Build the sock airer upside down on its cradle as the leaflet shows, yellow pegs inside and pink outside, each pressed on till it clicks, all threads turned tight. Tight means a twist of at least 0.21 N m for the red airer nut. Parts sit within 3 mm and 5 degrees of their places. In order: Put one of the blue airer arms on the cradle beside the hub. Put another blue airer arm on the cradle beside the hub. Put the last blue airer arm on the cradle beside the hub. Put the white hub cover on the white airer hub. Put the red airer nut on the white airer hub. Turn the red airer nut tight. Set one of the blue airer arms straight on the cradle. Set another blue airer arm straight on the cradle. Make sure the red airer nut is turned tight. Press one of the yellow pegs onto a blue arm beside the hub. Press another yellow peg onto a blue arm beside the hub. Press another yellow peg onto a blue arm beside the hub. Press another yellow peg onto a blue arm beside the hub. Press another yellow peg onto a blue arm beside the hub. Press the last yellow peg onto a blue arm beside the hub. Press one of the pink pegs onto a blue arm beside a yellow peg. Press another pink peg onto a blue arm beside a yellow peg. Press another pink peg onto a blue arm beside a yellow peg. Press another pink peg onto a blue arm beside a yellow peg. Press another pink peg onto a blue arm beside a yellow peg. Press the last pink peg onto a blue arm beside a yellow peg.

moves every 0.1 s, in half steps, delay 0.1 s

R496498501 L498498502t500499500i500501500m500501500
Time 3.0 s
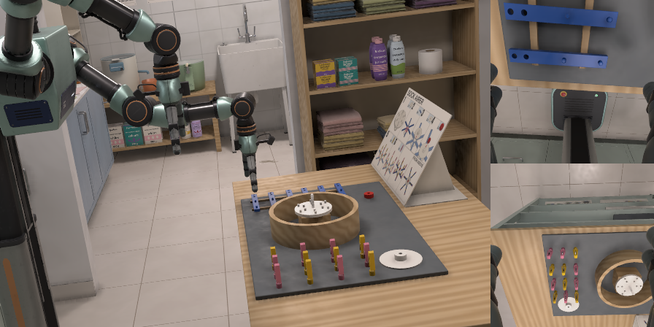C517 R453603636500600500492500600126t500425646i512574647m488574647e390500613 L490671750500600500508500400126t500575645i512426647m488426647e411610760

L488498515t500491500i500509500m500509500
L475500533500502500500t500488500i500512500m500512500
L453504562500510500500t500489500i500511500m500511500
L436504588500518498500t500491500i500511500m500511500
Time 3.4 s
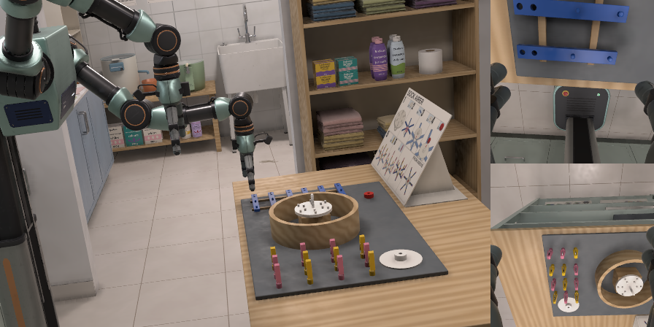C517 R453603636500600500492500600126t500425646i512574647m488574647e390500613 L488672754500600500507500400112t500566646i512436647m488436647e409612761

L421506606500526498500t500493500i500511500m500511500
L419504610502534498500t500494500i500511500m500511500
L418506612502538498500t500494500i500511500m500511500
L420506614502538500500t500494500i500511500m500511500
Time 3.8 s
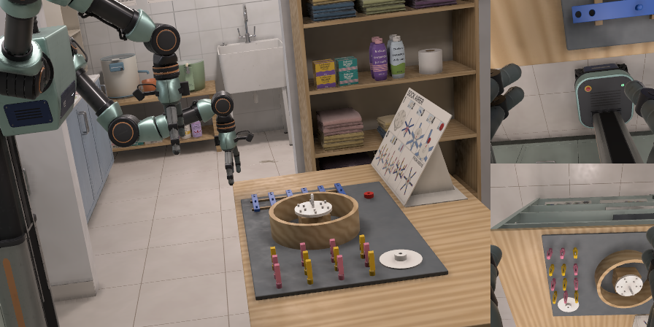C517 R453603637500600500492500600126t500425646i512574647m488574647e390500613 L473673775502600501487501401091t500557646i512448647m488448647e395626769

L420506614504538501500t500493500i500511500m500511500
L418506612504538501500t500492500i500511500m500511500
L418506612502538498500t500491500i500512500m500512500
L421506610502536498500t500491500i500506500m500506500
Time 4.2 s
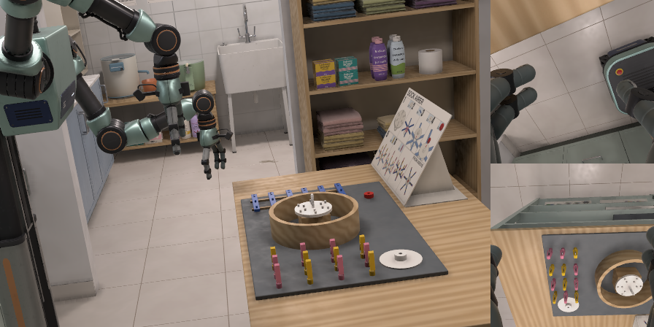C517 R453603636500600500492500600126t500425646i512574647m488574647e390500613 L457674798503600502461503408071t500549646i512461647m488461647e379634787

L418506614504538501500t500491500i500505500m500505500
L418506612504538501500t500491500i500504500m500504500
L418506612502538500500t500500499i500502500m500502500
L418506612502536498500t500491498i500510498m500510498
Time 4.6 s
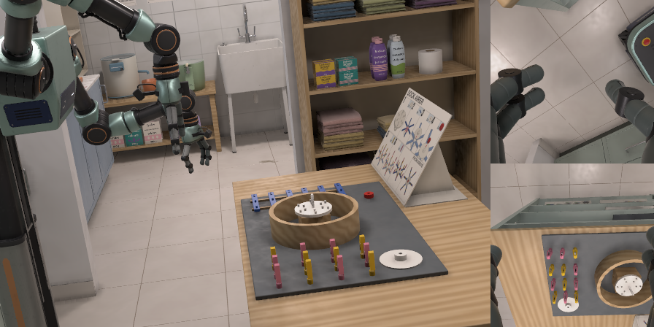C517 R453603637500600500492500600126t500425646i512574647m488574647e390500613 L441676821504600504438506422054t500538646i512467647m488467647e362631813

R498498500 L423504605502530498500t500496500i500501500m500501500
R498498500 L431504594502522500500t500495500
L446502573500514500500t500496500i500501500m500501500
L463500552500506500500t500498500i500498500m500498500
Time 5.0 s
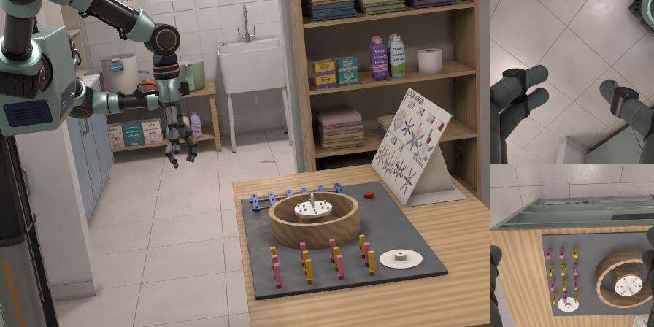C517 R453602637500600500492500600126t500425646i512574647m488574647e390500614 L426677842505600504424507436046t500534645i512470647m488470647e345612838

L478500527i500499500m500499500
L488500511
L496498501
hold
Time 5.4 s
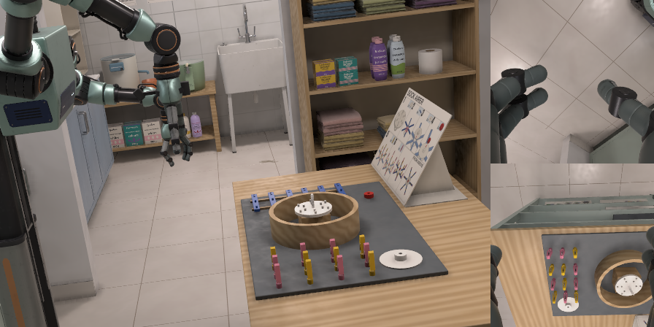C517 R453603637500600500492500600126t500425646i512574647m488574647e390500614 L423678847506600504423507437045t500532645i512470647m488470647e341602845

hold
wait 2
L496496499
hold
hold
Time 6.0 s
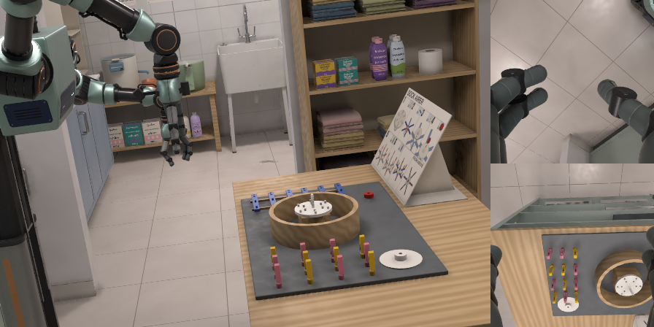C517 R453603637500600500492500600126t500425646i512574647m488574647e390500614 L422677847505600504423507437045t500532645i512469647m488469647e341602845

hold
R496492499 L496492499
R498478500e500480502 L496478499e500482500
R498462498e502464502 L498462500e500466498
R498452498e502454502 L498450498e502456498
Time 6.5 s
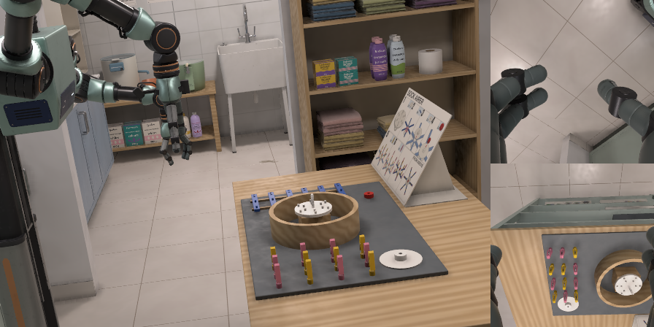C517 R453601637500600500492500600126t500425646i512574647m488574647e390499614 L422676847505600504423507437045t500532645i512469647m488469647e341599846

R496452497e500454502 L498450498e502454500
R496458497e504458503 L498458498e501464496
R496472499e506468501 L498472500e501478492
hold
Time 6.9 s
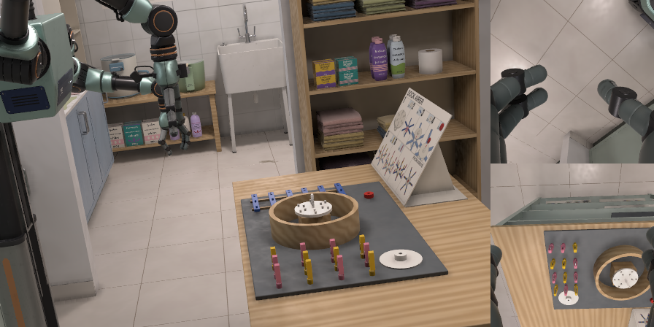C517 R453591637500600500492500600126t500425646i512574647m488574647e390489614 L422666847506600504423507437045t500532645i512469647m488469647e341590846

hold
hold
hold
R498498498
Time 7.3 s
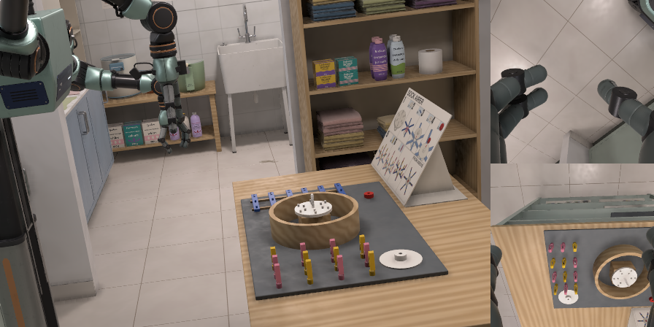C517 R453590637500600500492500600126t500425646i512574647m488574647e390488614 L422665847505600504423507437045t500532645i512469647m488469647e341589846

B502500497
B507500488
R498498498 B514499475
B522499461
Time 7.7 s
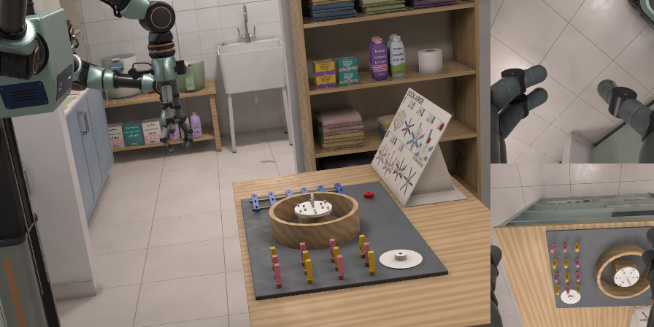C517 R452590635500600500494500600126t500425646i512574647m488574647e390488613 L426665845506600504421507439045t500532645i512469647m488469647e344589846

B529498449
B535497438
B539496431
B543496424
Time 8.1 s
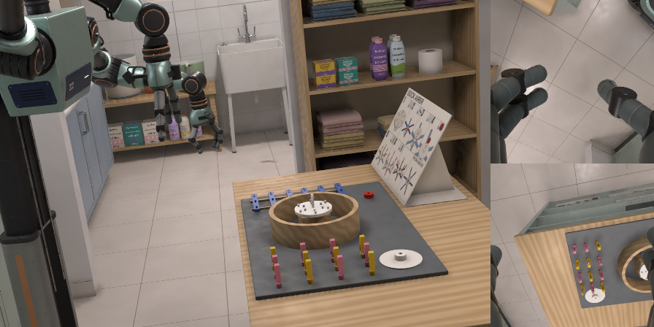C517 R451590618500600500509500600126t500425646i512574647m488574647e387488607 L457665830506600503413507451045t500532645i512469647m488469647e372589844

B545496420
B545496419
B543496422
B541496425
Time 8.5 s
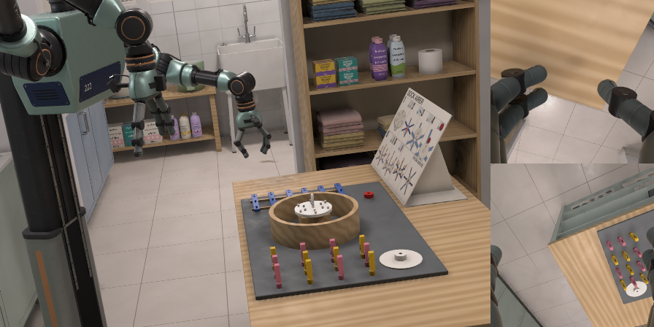C517 R445590594500600500531500595126t500425646i512574647m488574647e379488598 L498665800506600502404507472045t500532645i512469647m488469647e417589832

B538496431
B533497441
B527498452
B520499463
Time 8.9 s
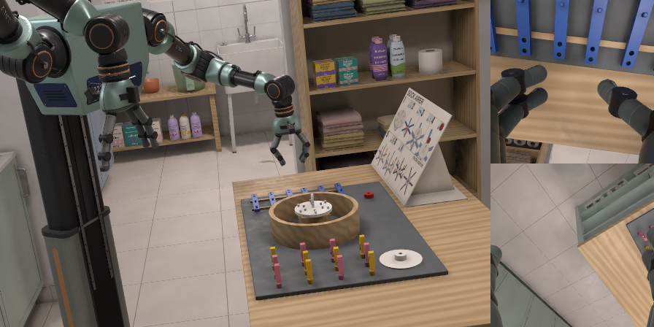C517 R435591576500600500548500587126t500425646i512574647m488574647e370488592 L526665768507600501401507490045t500532645i512469647m488469647e454589814

B513499477
B505500491
hold
hold
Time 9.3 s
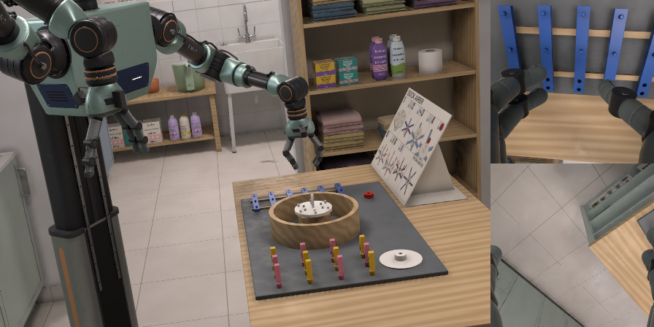C517 R431590571500600500553500585126t500425646i512574647m488574647e366488590 L532665757507600500400507496045t500532645i512469647m488469647e467589805

hold
hold
hold
hold
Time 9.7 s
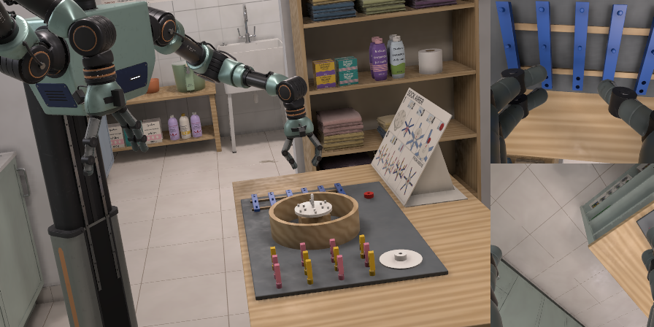C517 R430590571500600500553500585126t500425646i512574647m488574647e367488590 L532665758507600500400507496045t500532645i512469647m488469647e467589805

hold
hold
L496502503
L491522505
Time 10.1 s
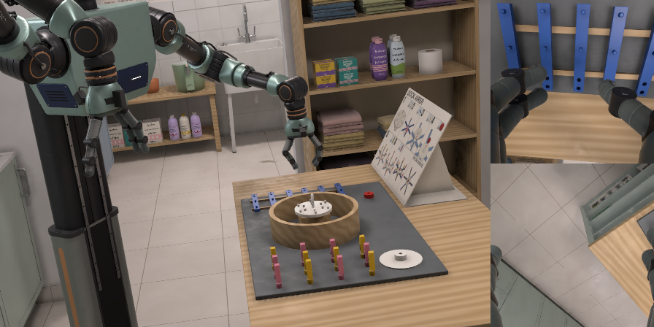C517 R431590571500600500553500585126t500425646i512574647m488574647e367488590 L532665758507600500400507496045t500532645i512469647m488469647e467589805

L487546504
L488570502500498500500
L494578501
L494568501
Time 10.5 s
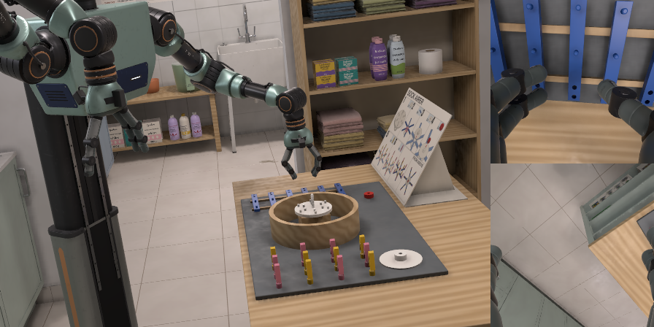C517 R431590571500600500553500585126t500425646i512574647m488574647e367488590 L531676758507600500400507495045t500532645i512469647m488469647e463596802

L496542501
L498518502
L498504500500498498500
hold
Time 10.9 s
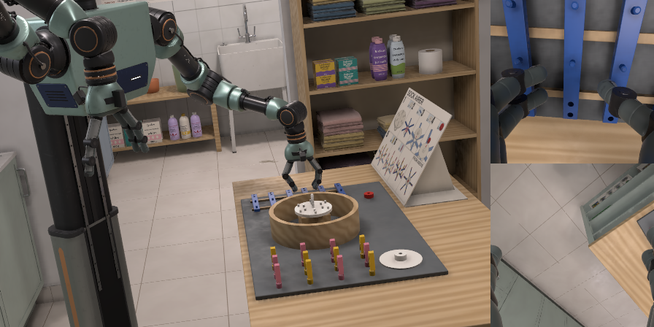C517 R431590571500600500553500585126t500425646i512574647m488574647e367488590 L530684758507600500400507495045t500532645i512469647m488469647e459604796

hold
L500510502t500496500i500504500m500504500
L500524502t500488500i500512500m500512500
L500530502i500512500m500512500
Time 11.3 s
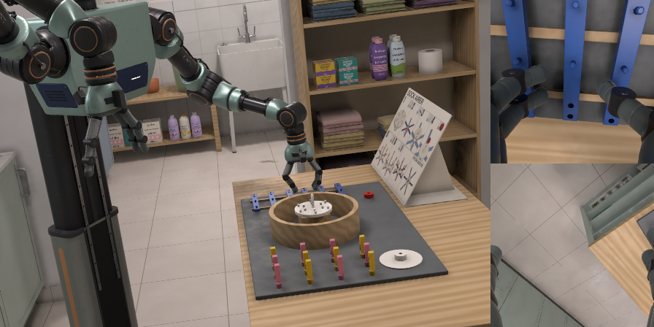C517 R431590571500600500553500585126t500425646i512574647m488574647e367488590 L530686759507600500400507494042t500530645i512471647m488471647e459604795

L500526502t500488500i500512500m500512500
L498516502t500497500i500502500m500502500
L498508500t500491497i500507498m500507498
Lt500497500i500504500m500504500
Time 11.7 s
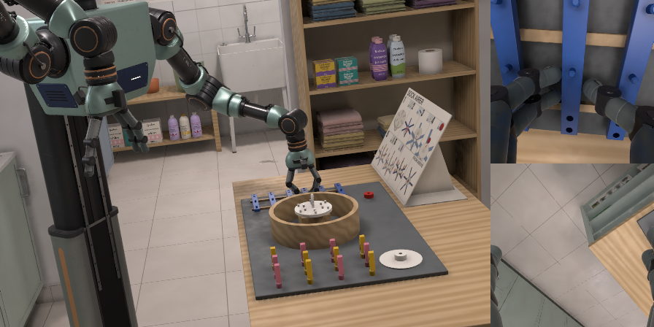C517 R431590571500600500553500585126t500425646i512574647m488574647e367488590 L531691759507600500400507494019t500519645i512482647m488482647e458608792

Lt500496500i500505500m500505500
L498498502t500495499i500504499m500504499
Lt500482492i500513494m500513494
L498496502t500473485i500521490m500521490
L498480500t500476486i500519491m500519491
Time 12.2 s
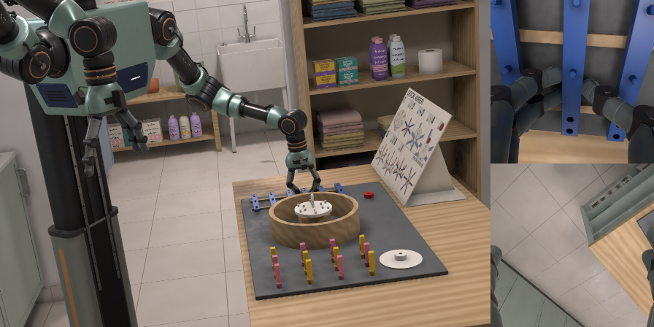C517 R431590571500600500553500585126t500425646i512574647m488574647e367488590 L531691759507600500400507494013t500516645i512485646m488485646e458608792

L499458496t500475486i500520491m500520491
L499428478t500475487
L498404453t500474486i500522490m500522490
L500400423
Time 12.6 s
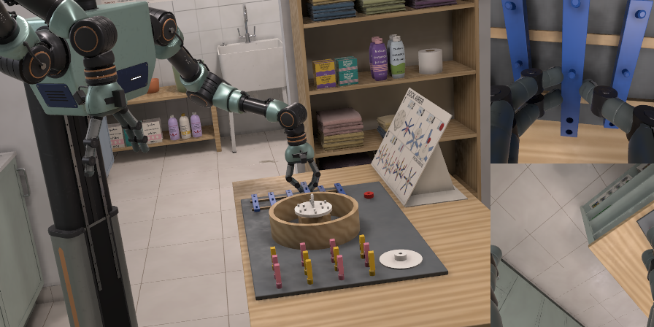C517 R431590571500600500553500585126t500425646i512574647m488574647e367488590 L531683757507600500400507494011t500514644i512485646m488485646e459604795

L501412399
L502428381
L501436371
L502446367
